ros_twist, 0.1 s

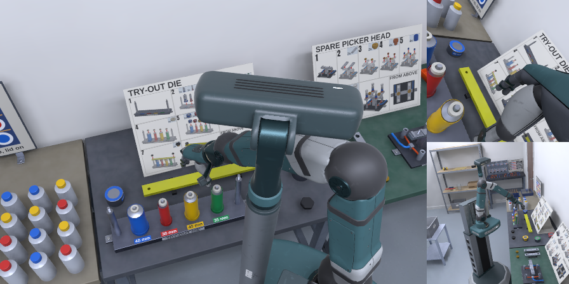R 201 455 173, 1 0 -100, 32 95 1, 84, tips 16 -1 125, 21 97 127, 4 98 125. Base. Camera -392 78 1166, 56 30 -77, 46 -89 -1

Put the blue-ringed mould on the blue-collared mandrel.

twist: {linear: {x: -0.055, y: 0.216, z: -0.065}, angular: {x: 0.12, y: 0.03, z: 0.24}}
gripper: {position: 0.074}
thumb: {thumb_x: 0.001, thumb_y: -0.022, thumb_z: -0.002}
index: {index_x: -0.002, index_y: -0.022, index_z: 0.004}
middle: {middle_x: 0.000, middle_y: 0.014, middle_z: 0.000}
cmd_vel: {linear: {x: 0.000, y: 0.000}, angular: {z: 0.00}}
